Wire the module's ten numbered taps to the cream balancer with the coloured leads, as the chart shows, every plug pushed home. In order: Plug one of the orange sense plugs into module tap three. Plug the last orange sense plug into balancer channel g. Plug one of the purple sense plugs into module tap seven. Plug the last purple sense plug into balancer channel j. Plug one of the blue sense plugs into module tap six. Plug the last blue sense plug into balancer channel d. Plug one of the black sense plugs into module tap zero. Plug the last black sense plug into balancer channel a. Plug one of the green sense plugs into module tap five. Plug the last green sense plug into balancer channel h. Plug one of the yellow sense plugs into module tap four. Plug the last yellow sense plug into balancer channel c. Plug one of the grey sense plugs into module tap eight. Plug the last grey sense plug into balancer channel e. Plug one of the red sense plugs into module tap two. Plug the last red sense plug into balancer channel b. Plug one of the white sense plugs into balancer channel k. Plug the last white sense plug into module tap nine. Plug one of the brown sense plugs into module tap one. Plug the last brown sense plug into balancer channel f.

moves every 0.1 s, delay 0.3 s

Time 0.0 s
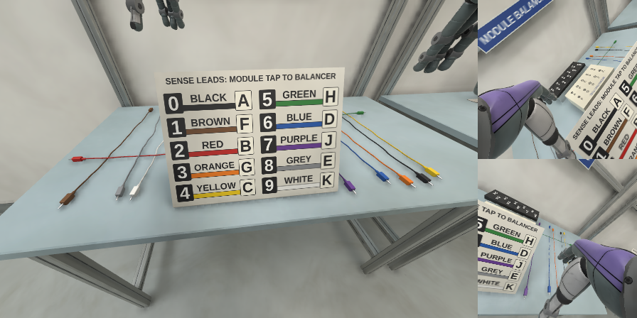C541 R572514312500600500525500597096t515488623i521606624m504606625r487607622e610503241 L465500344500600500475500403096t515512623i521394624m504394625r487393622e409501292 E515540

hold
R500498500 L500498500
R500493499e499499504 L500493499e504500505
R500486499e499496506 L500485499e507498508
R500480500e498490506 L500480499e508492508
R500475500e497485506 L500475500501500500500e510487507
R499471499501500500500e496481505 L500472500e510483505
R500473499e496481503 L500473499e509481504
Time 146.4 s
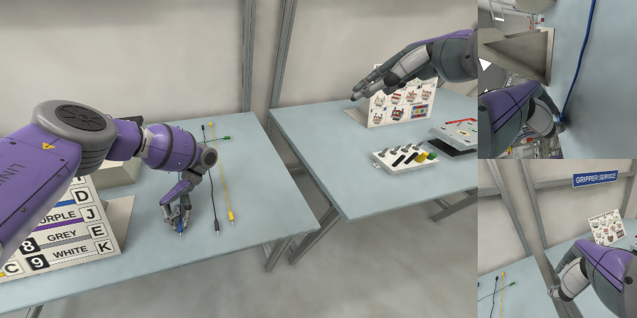C546 R559535332444576532549500587016t515525624i515568625m506544574r490540566e624524243 L455622300519564426597500525002t515466624i516443625m506456566r490459558e433542301 E500546

R489511509500496500500 L504470514509509495500e495469499
R489511508500496500500 L505472518511511494500t502487495m500499499r500499499e497469498
R489510509500497500500 L506472520512512493500e497470497
R488510509500497500500 L505474521512512493500
R487511509500497500500 L505473521513513493500
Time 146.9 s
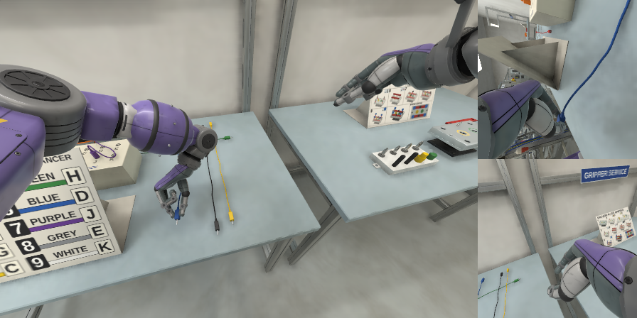C546 R554540336442576528544500590016t515525624i515568625m506544574r490540566e623524248 L456608305516570431599493515002t515466624i516443625m506455563r490458557e429530301 E500546

R488511509500497500500 L505474521513513493500
R489510509500497500500 L505474520512513493500
R489510509501496500500 L504473520513513492500
R488510509500496500500 L504474520513512493500
R488510509500497500500 L505474520513512493500
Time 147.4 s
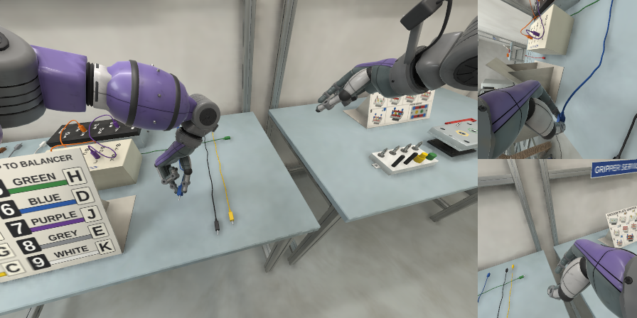C546 R547546341440577524538500592016t515525624i515568625m506544574r490540566e620524255 L458594318511584446597479487002t516466624i516443625m506455563r490457556e425514298 E500546

R488510509500497500500 L505474520512513493500e491482491
R489511509500497500500 L504474520512513493500e490482489
R489511509500497500500 L504474520513513492500e488484488
R489510509501497500500 L504475520513512492500
R488511509501496500500 L504474520513512493500
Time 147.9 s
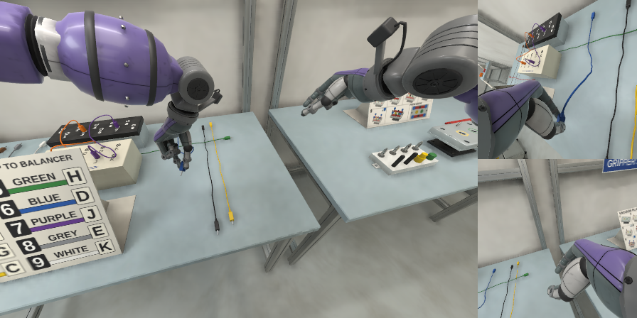C546 R541551345439577521533501594016t515525624i515568625m506544574r490540566e618524260 L460581328512592462589473463002t516466624i516443625m506455563r490457556e421506294 E500546

R488510509500496500500e494499511 L504475520513512493500
R488511509500497500500 L505474520513513493500
R489510509500497500500 L504475519513513493500
R488510509500497500500 L503474520513512492500
R489510509500497500500 L503475520513512492500
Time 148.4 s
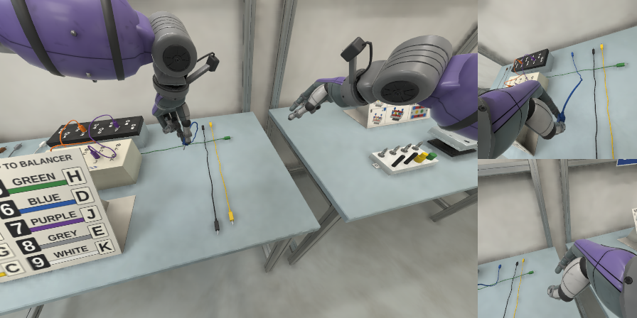C546 R535556350438577517527500596016t515525624i515568625m506544574r490540566e615525266 L463568339517597481574474438002t516466624i516443625m506455563r490457556e415500288 E500546

R488511509500497500500 L504475521513513492500
R489510509500497500500 L504476520513513493500e488499490
R489510509500497500500 L503476520512512493500
R489510509500496500500 L504475520513512493500
R488511509500497500500 L503475520513512492500
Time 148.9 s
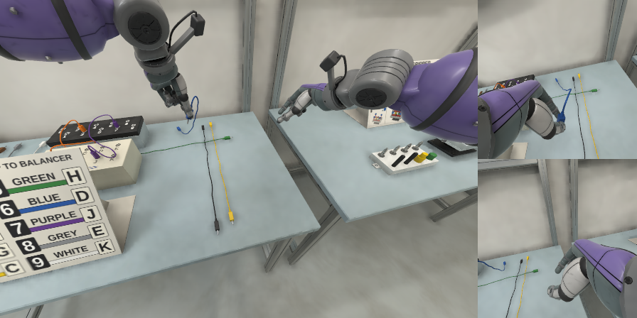C546 R529562354437577513521500598016t515525624i515568625m506544574r490540566e611526272 L465555350528596498554483418002t516466624i516443625m506455563r490457556e407499283 E500546

R488510509501497500500 L503476520513513492500
R488511509501497500500 L503475521513513492500
R489510509500497500500 L503476521513512493500
R489511509500497500500 L504476521513512493500
R488511509500496500500 L504476521513513492500
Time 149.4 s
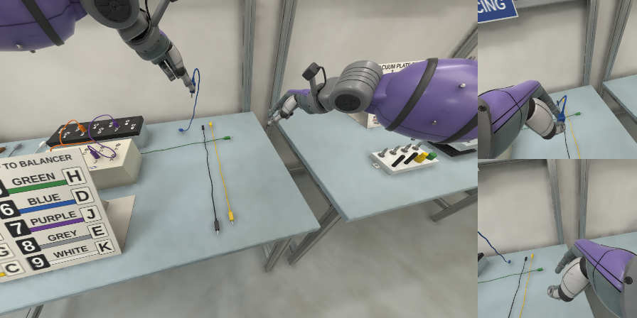C546 R523567359437577510515500599016t515525624i515568625m506544574r490540566e606528278 L467542361541591512533497405002t516466624i516443625m506455563r490457556e402501279 E500546

R488511509500496500500 L503475522513513492500e499508503
R488510509500497500500e489501510 L503475522513513492500e500508504
R488510509500497501500 L504476520513512493500
R489509510501497501500 L503475516511510494500
R489512509500497500500 L501476512507507495500
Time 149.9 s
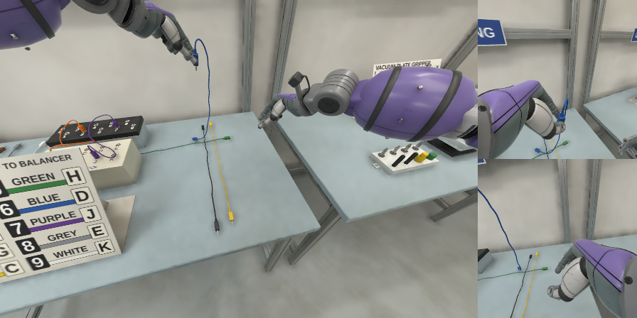C546 R517573363436577505509500600016t515525624i515568625m506544574r490540566e601530284 L470528372555581520511517402002t516466624i516443625m506455563r490457556e400506279 E500546

R488510509500497500500 L501474506504504497500
R488510509500497500500 L501474502
R488511509500497500500 L501474500
R489511509500497500500 L500475500
R489511509500496500500 L500474500e507486499
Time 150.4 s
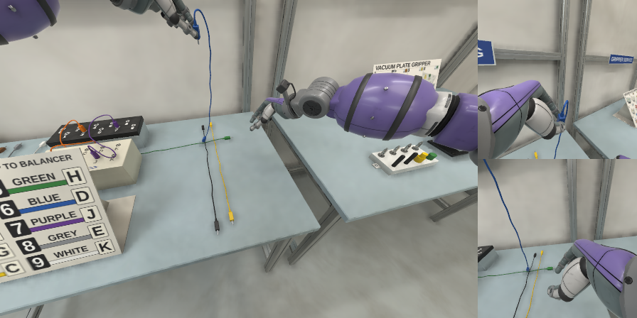C546 R510579368435576501502500600016t515525624i515568625m506544574r490540566e593533290 L471514379564573523500530404002t516466624i516443625m506455563r490457556e403508283 E500546

R489510509501496500500 L500473500
R488510509500497500500 L500471500
R488510509500497500500 L500468500
R488510509500497500500 L500461500
R489510509501497500500 L500454500
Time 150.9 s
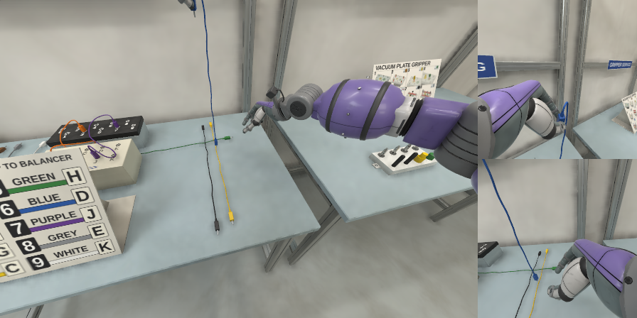C546 R504584373436576497496500600016t515525624i515568625m506544574r490540566e586536295 L471500379564573523500530404002t516466624i516443625m506455563r490457556e407502284 E500546

R491508507501498500500 L501460500
R495505505500499500500 L501472500
R498503502 L500486500
L500494500
hold
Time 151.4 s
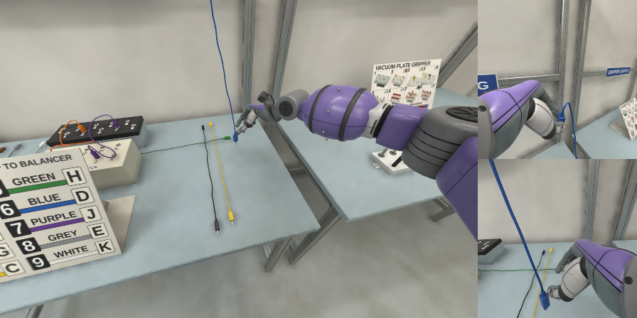C546 R499588376436576494491500600016t515525624i515568625m506544574r490540566e580540297 L471482379564573522500529404002t516466624i516443625m506455563r490457556e415495286 E500546

hold
hold
hold
hold
hold
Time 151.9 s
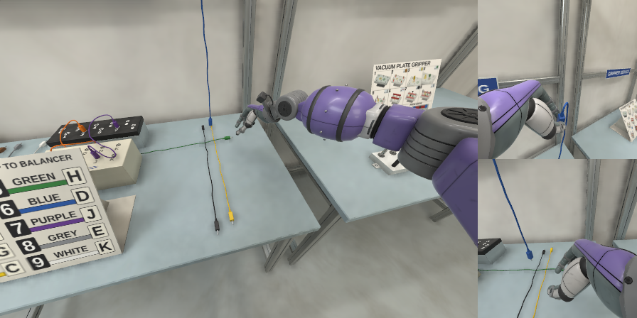C546 R499589376436576494491500600016t515525624i515568625m506544574r490540566e579540298 L471480379564573523500530404002t516466624i516443625m506455563r490457556e417494286 E500546

hold
hold
hold
hold
hold
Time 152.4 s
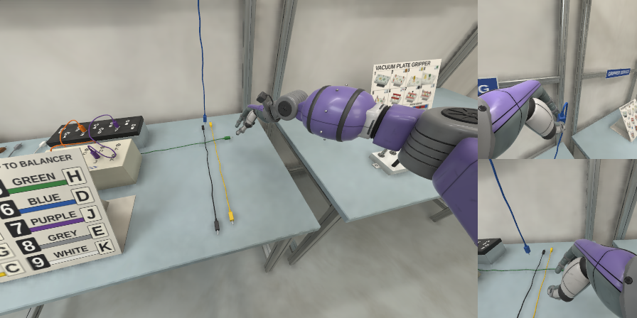C546 R499589376436576494491500600016t515525624i515568625m506544574r490540566e579540297 L471480379564573523500530404002t516466624i516443625m506455563r490457556e417494286 E500546

hold
hold
hold
hold
hold
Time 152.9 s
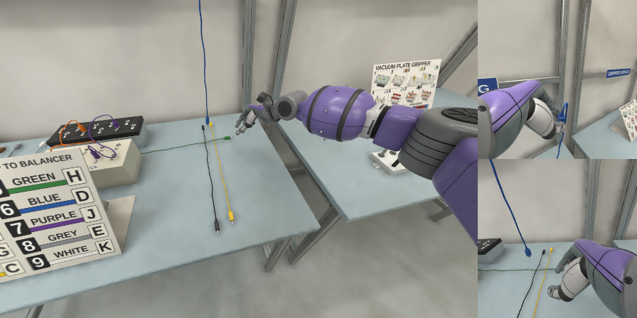C546 R499589377436576494491500600016t515525624i515568625m506544574r490540566e579540297 L471480379564573523500530404002t516466624i516443625m506455563r490457556e417494286 E500546

hold
hold
hold
hold
hold
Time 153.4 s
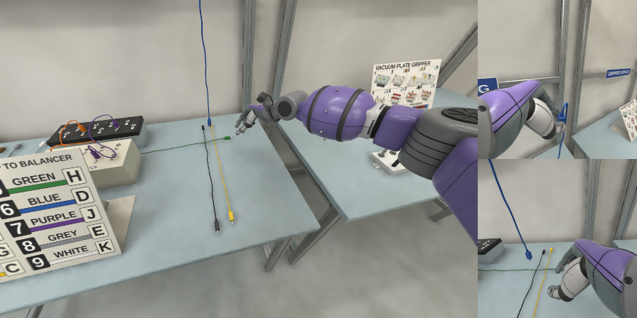C546 R499589376436576494491500600016t515525624i515568625m506544574r490540566e579540297 L471480379564573523500530404002t516466624i516443625m506455563r490457556e417494286 E500546

hold
hold
hold
hold
hold
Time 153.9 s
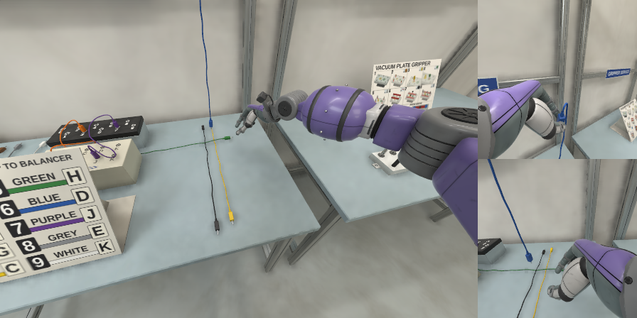C546 R499589376436576494491500600016t515525624i515568625m506544574r490540566e579540297 L471480379564573523500530404002t516466624i516443625m506455563r490457556e417494286 E500546

hold
hold
hold
Lt501488497i502514495
hold
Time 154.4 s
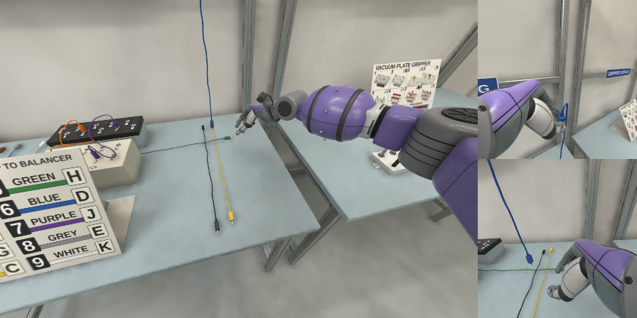C546 R499589376436576494491500600016t515525624i515568625m506544574r490540566e579540297 L471480379564573523500530404002t516466624i516443625m506455563r490457556e417494286 E500546

hold
hold
hold
hold
hold
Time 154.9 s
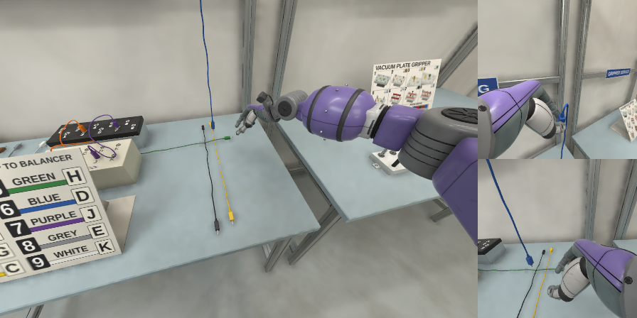C546 R499589376436576494491500600016t515525624i515568625m506544574r490540566e579540297 L471480379564573523500530404003t516466624i516443625m506455563r490457556e417494286 E500546

hold
hold
hold
hold
hold
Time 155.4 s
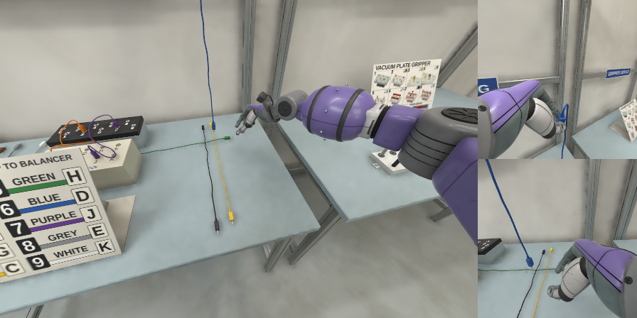C546 R499589376436576494491500600016t515525624i515568625m506544574r490540566e579540297 L471480379564573523500530404003t516466624i516443625m506455563r490457556e417494286 E500546

hold
hold
hold
hold
hold
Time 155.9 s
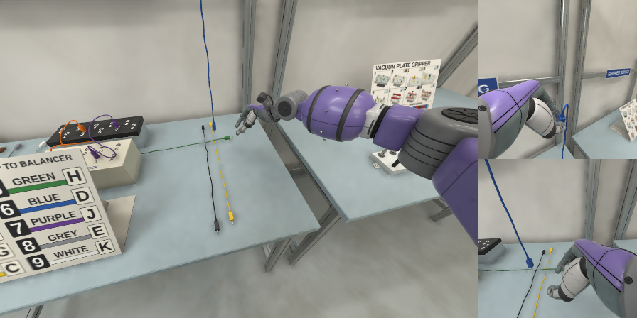C546 R499589376436576494491500600016t515525624i515568625m506544574r490540566e579540297 L471480379564573523500530404003t516466624i516443625m506455563r490457556e417494286 E500546

hold
hold
hold
hold
hold
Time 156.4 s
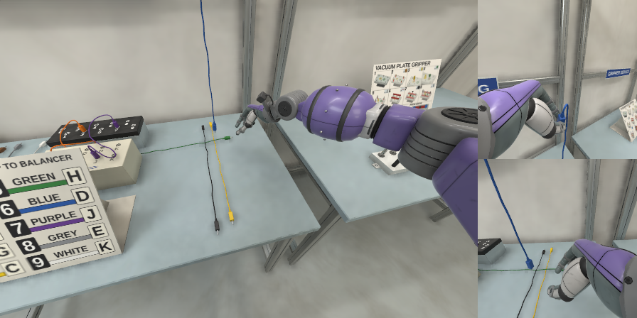C546 R499589376436576494491500600016t515525624i515568625m506544574r490540566e579540297 L471480379564573523500530404003t515466624i516443625m506455563r490457556e417494286 E500546

hold
hold
hold
hold
hold
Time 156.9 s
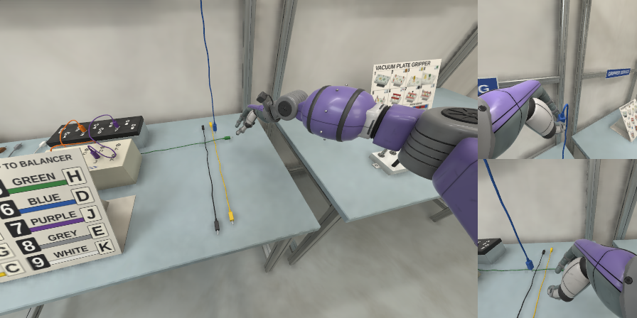C546 R499589376436576494491500600016t515525624i515568625m506544574r490540566e579540297 L471480379564573523500530404003t515466624i516443625m506455563r490457556e417494286 E500546

hold
hold
R494501503500501500500 Lt502487495i502513495
R487502505500503500500
R477503509500506500500
R472503511500508500500 L499500500
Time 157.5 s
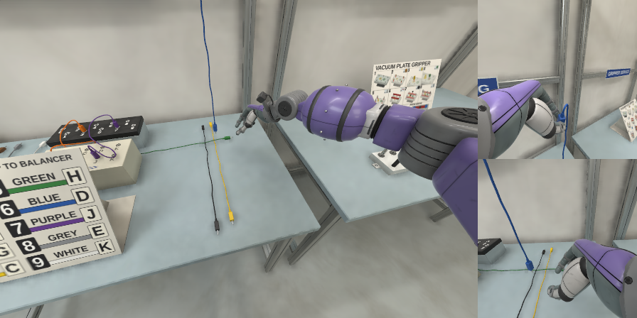C546 R498589377436576494492500600016t515525624i515568625m506544574r490540566e578540298 L471480379564573523500530404002t516466624i516443625m506455563r490457556e417494286 E500546

R475503510500507500500
R483502507500505500500
R491501504
hold
hold
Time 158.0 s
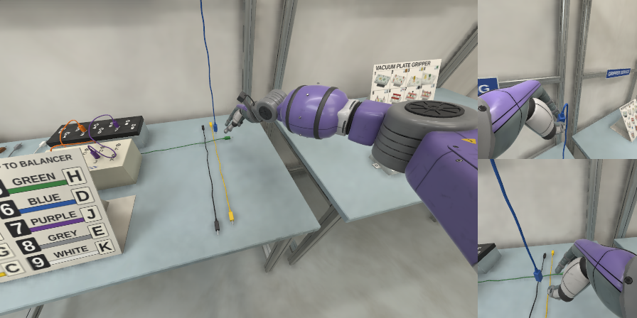C546 R487590381435576500501501600016t515525624i515568625m506544574r490540566e569540301 L471480379564573523500530404002t516466624i516443625m506455563r490457556e417494286 E500546

hold
R496501499t500503500i500499500
R491502499499500500500t500507499i500494499m500500498r500500498
R486503499498500500500t500502500i500499500m499500500r499500500
R483502499498500500500t500499500r500500501
R486502500m500500501r500500501
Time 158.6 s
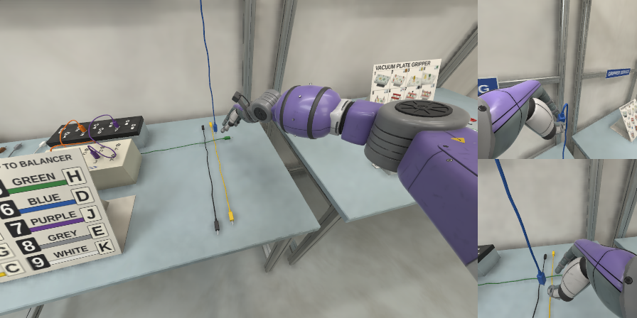C546 R484591382435576501503501600012t515528624i515567625m506544574r490540566e564540302 L471480379564573523500530404002t516466624i516443625m506455563r490457556e417494286 E500546

R491501500
R497500501
hold
hold
Rt500503500i500498500
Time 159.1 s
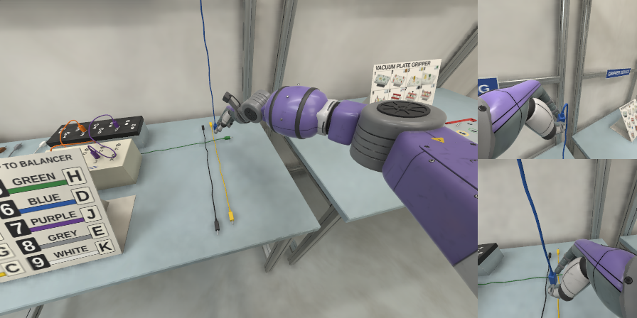C546 R479592381435576500503503600013t515527624i516567625m506544574r490540566e560541303 L471480379564573523500530404002t516466624i516443625m506455563r490457556e417494286 E500546

Rt500505500i500496500
Rt500505500
Rt500504500i500496500
Rt500504500i500496500
Rt500504500i500496500
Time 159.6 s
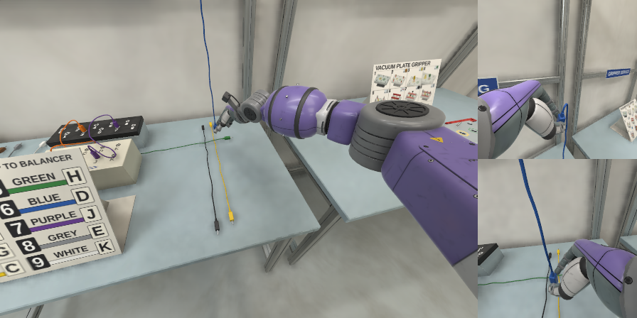C546 R478591382435576500503503600009t515530624i516565625m506544574r490540566e559541303 L471480379564573523500530404002t516466624i516443625m506455563r490457556e417494286 E500546

Rt500504500i500495500
Rt499500500i500499500
Rt500505498i501494498m500500499r500500499
Rt501511496i502490496m500500497r500500497
Rt502515495i502487495
